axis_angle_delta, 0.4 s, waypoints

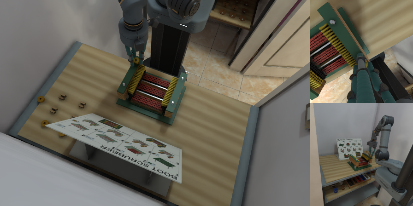R 433 -19 151, 0 0 -100, 19 -98 0, 27. Base. Camera 887 208 838, -40 -11 -91, -37 93 5

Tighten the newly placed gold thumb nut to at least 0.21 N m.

position: 0.0 0.1 0.0; rotation: 0.00 0.00 -1.00 51.1; gripper: 2.1
base: 0.0 0.1 0.0
